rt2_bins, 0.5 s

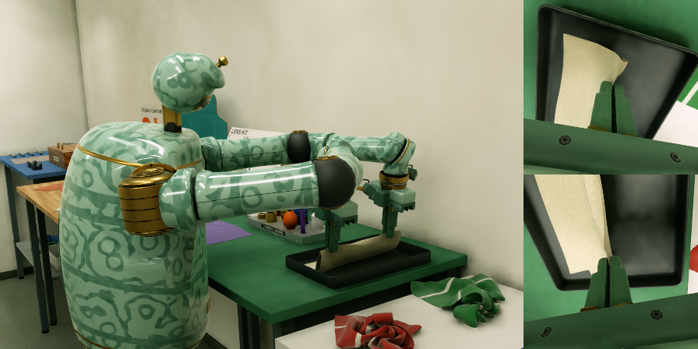R 445 77 920, -8 15 -99, 52 -84 -17, 2. L 596 166 921, -8 14 -99, 53 -83 -16, 2. Base. Camera 296 -1278 1336, 0 98 -17, 100 -1 -5

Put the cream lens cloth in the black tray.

0 132 120 125 131 129 129 255 132 120 124 131 130 128 255 128 128 128
